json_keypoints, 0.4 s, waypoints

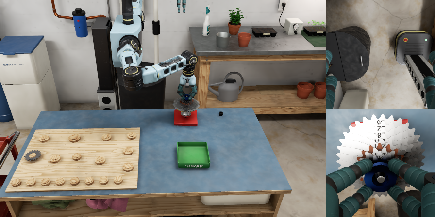R 386 -364 159, 0 0 -100, -100 10 0, 17, tips 19 -17 130, 19 17 131, -19 17 130, -19 -17 130. L 382 422 398, 0 0 -100, 0 -100 0, 112, tips 19 66 131, 19 -66 131, -19 -66 131, -19 66 131. Base. Camera 262 -1739 1031, 0 82 -57, 100 0 0
{"right": {"points": [386.3, -364.6, 278.9, 404.6, -366.1, 158.9, 367.7, -362.4, 159.0], "thumb": [18.9, -16.7, 130.1], "index": [18.6, 16.5, 130.8], "middle": [-18.6, 16.6, 130.3], "ring": [-18.6, -17.2, 130.5]}, "left": {"points": [382.7, 421.7, 517.7, 382.5, 355.8, 397.8, 382.3, 487.5, 397.6], "thumb": [18.6, 66.1, 131.1], "index": [18.6, -66.1, 131.0], "middle": [-18.6, -66.1, 131.0], "ring": [-18.6, 66.1, 131.0]}, "base": [0.0, 0.0, 0.000]}

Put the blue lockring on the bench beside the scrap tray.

{"right": {"points": [386.5, -364.5, 282.4, 396.4, -360.7, 162.3, 375.4, -368.0, 162.4], "thumb": [18.5, -11.3, 128.2], "index": [18.6, 3.9, 126.0], "middle": [-18.6, 6.4, 126.3], "ring": [-18.6, -6.1, 126.4]}, "left": {"points": [382.6, 421.8, 517.7, 382.5, 355.8, 397.8, 382.3, 487.5, 397.7]}}
